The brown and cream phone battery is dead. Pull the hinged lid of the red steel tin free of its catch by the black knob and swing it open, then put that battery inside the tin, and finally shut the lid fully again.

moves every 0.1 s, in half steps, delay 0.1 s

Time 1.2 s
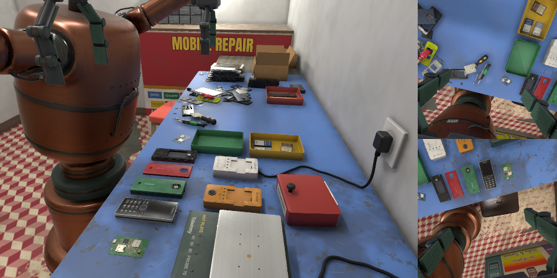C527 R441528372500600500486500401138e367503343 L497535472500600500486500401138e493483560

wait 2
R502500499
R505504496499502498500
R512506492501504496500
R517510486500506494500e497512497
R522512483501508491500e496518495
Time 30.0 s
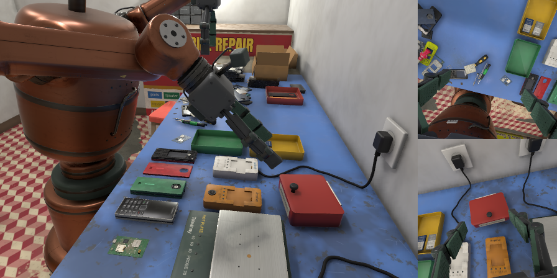C527 R526562367571570498497500400090e394509339 L497535472500600500486500401138e493483560

done
